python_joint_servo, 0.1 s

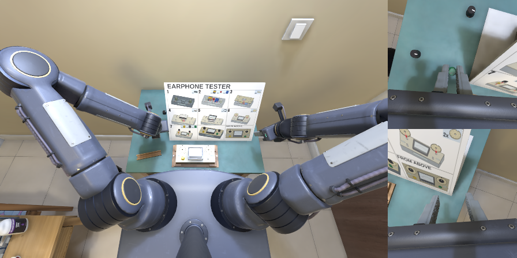R joints 39 20 6 134 57 4 62, 358 -305 903, 38 18 -91, 41 -91 0, 47. L joints 21 49 29 133 62 -50 118, 389 173 856, 36 9 -93, 18 -98 -2, 13. Torso joints 569. Base. Head 0 63. Camera 35 -1 1563, 45 0 -89, 0 -100 0
right.servo_j([0.676, 0.358, 0.109, 2.339, 1.001, 0.062, 1.074])
right.gripper.move(0.047)
left.servo_j([0.358, 0.860, 0.508, 2.329, 1.089, -0.871, 2.061])
left.gripper.move(0.013)
torso.move(0.569)
base.move(0.000, 0.000, 0.000)
head.move(0.000, 1.099)

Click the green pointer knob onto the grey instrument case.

right.servo_j([0.674, 0.358, 0.107, 2.338, 1.000, 0.062, 1.075])
left.servo_j([0.302, 0.822, 0.504, 2.343, 1.199, -0.825, 1.874])
left.gripper.move(0.000)
